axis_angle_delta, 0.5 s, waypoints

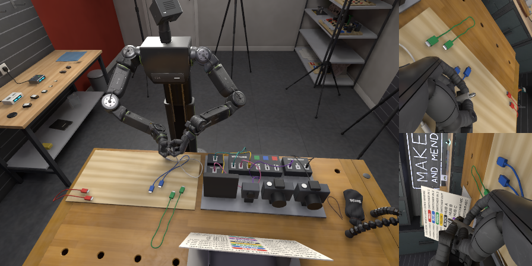R 553 77 140, 47 79 40, 83 -23 -51, 0, tips 15 31 90, 15 49 92, 5 37 55, -8 33 50, -18 33 45. L 561 63 146, 23 -96 -15, -76 -28 59, 5, tips 12 -25 91, 16 -46 92, 6 -38 52, -9 -36 47, -18 -35 43. Base. Camera 1269 307 925, -73 -9 -68, -9 100 -4

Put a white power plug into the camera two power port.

right position: 0.0 0.0 0.0; gripper: 0.0; thumb: 0.0 0.6 -0.3; index: 0.1 -0.7 -0.3; middle: 0.0 0.1 -0.2; ring: 0.0 0.1 -0.1; little: 0.0 0.1 -0.2
left position: 0.0 0.0 0.0; rotation: 0.16 0.91 -0.37 0.1; gripper: 1.7; thumb: 0.1 0.6 -0.1; index: -0.1 -1.3 -0.1; middle: -0.1 0.0 0.6; ring: 0.0 0.2 0.5; little: 0.1 0.3 0.5
base: 0.0 0.0 0.0
